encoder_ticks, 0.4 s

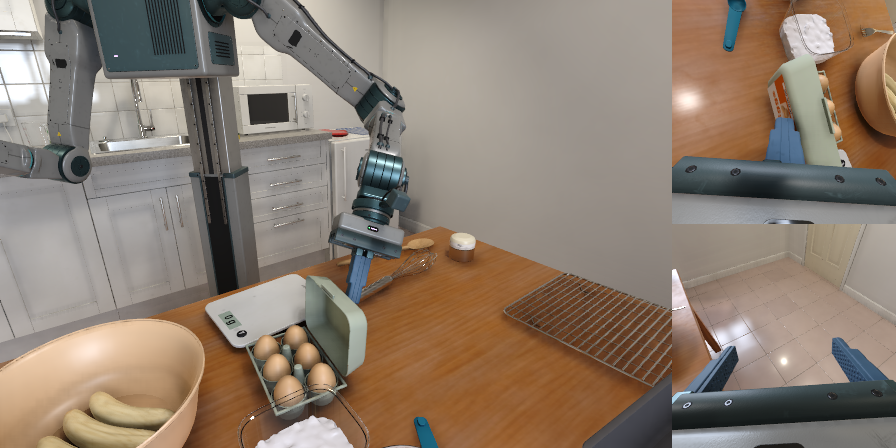R joints 13 7 101 18 -55 164, 697 -244 269, 85 18 -50, 24 -97 6, 110. L joints -9 50 86 65 -44 13, 519 561 119, 58 -14 -80, 29 -89 36, 0. Torso joints 886. Camera 1021 646 432, -91 -20 -35, -20 98 -2
2198,2125,3197,2258,1424,3916,110,1944,2618,3026,2790,1552,2198,0,886

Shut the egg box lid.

2198,2125,3197,2257,1424,3916,110,2037,2480,3108,2421,1397,2405,0,886
